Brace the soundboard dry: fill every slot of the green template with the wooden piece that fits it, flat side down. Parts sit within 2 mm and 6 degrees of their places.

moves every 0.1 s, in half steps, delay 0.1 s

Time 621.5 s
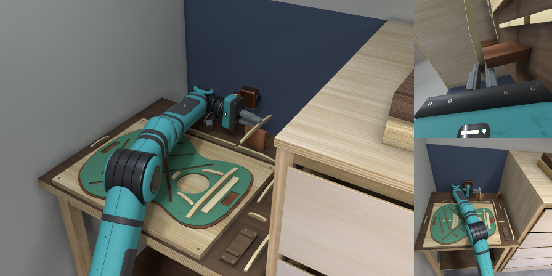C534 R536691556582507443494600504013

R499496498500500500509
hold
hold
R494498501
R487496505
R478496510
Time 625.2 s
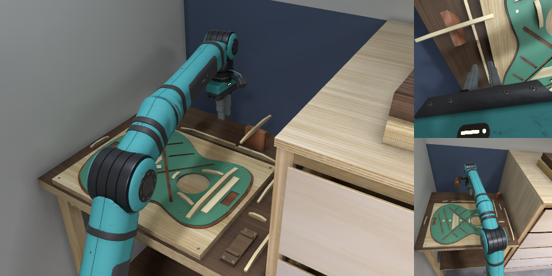C534 R507682554503600498442501419022

hold
hold
hold
hold
R502490496500504500500
R510486497500512500500
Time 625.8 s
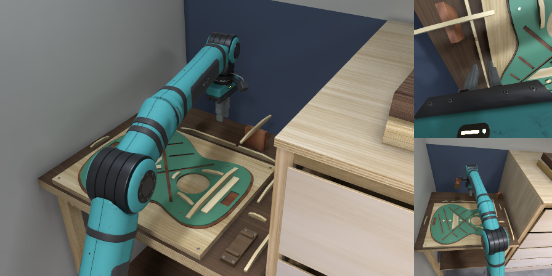C534 R506683553500600500445500417022

R519484496500530500500
R527488495500548500500
R535494496500564500500
R539496496500574500500
R542496496500578500500
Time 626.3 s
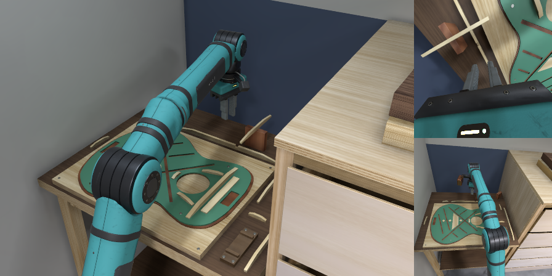C534 R511681553500600500423500436022

R544496495500580500500
R544498495502580499500
R543498494502580499500
R543496494500580500500
R543496494500580500500
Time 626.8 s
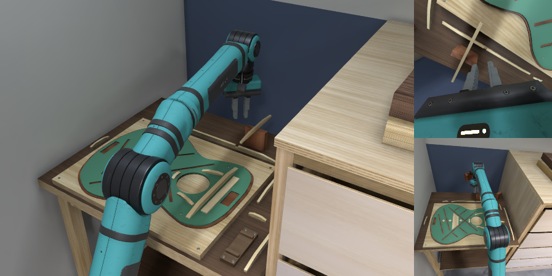C534 R520681552500600500401500489022

R544496495499580498500
R542498496499578498500
R537500497499572498500
R532502495500560500500
R523506496500542500500
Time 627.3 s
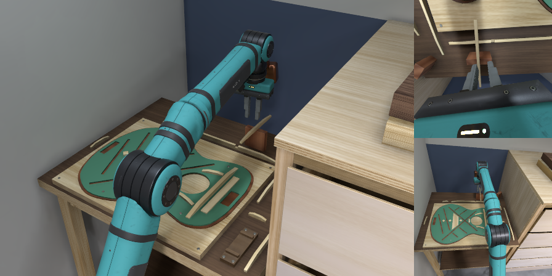C534 R530681552500600500410500545022

R514508496502524499500
R506508499
hold
hold
hold
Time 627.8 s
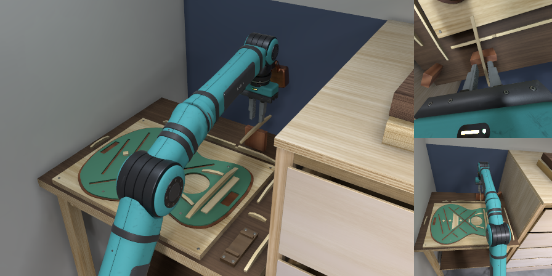C534 R532683551500600501418500557022

hold
R499510498
R499524498
R498534497
R496534498
R496526498
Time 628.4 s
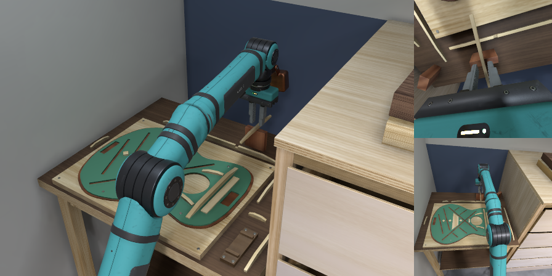C534 R533688551500600500418500557022

R497518499
hold
R497502499
hold
hold
hold
